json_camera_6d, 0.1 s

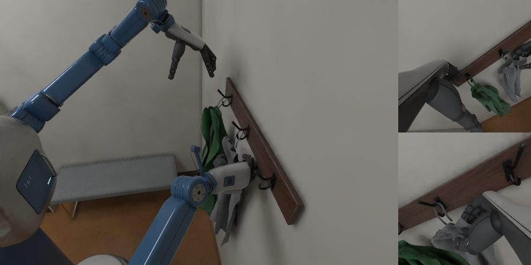R 133 98 850, 15 -23 96, 99 8 -14, 59, tips 21 26 176, 30 105 178, 6 106 178, -18 107 173, -39 110 155. L -31 -236 903, 0 76 65, -99 11 -12, 136, tips 21 15 175, 30 -148 177, 6 -149 178, -18 -150 173, -40 -147 146. Camera 2191, -1 -76 -64
{"right": {"position": [0.133, 0.098, 0.850], "rotation": [0.042, -0.970, -0.240, 0.987, 0.077, -0.140], "gripper": 0.059, "thumb": [0.021, 0.026, 0.176], "index": [0.030, 0.105, 0.178], "middle": [0.006, 0.106, 0.178], "ring": [-0.018, 0.107, 0.173], "little": [-0.039, 0.110, 0.155]}, "left": {"position": [-0.031, -0.236, 0.903], "rotation": [0.159, 0.636, -0.755, -0.987, 0.105, -0.119], "gripper": 0.136, "thumb": [0.021, 0.015, 0.175], "index": [0.030, -0.148, 0.177], "middle": [0.006, -0.149, 0.178], "ring": [-0.018, -0.150, 0.173], "little": [-0.040, -0.147, 0.146]}}

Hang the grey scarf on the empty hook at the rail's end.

{"right": {"position": [0.132, 0.084, 0.866], "rotation": [0.042, -0.969, -0.242, 0.986, 0.080, -0.147], "gripper": 0.041, "thumb": [0.021, 0.036, 0.176], "index": [0.030, 0.095, 0.178], "middle": [0.006, 0.096, 0.178], "ring": [-0.018, 0.097, 0.173], "little": [-0.039, 0.100, 0.155]}, "left": {"position": [-0.032, -0.237, 0.902], "rotation": [0.159, 0.636, -0.755, -0.987, 0.107, -0.118], "gripper": 0.136, "thumb": [0.021, 0.015, 0.175], "index": [0.030, -0.148, 0.177], "middle": [0.006, -0.149, 0.178], "ring": [-0.018, -0.150, 0.173], "little": [-0.040, -0.147, 0.146]}}
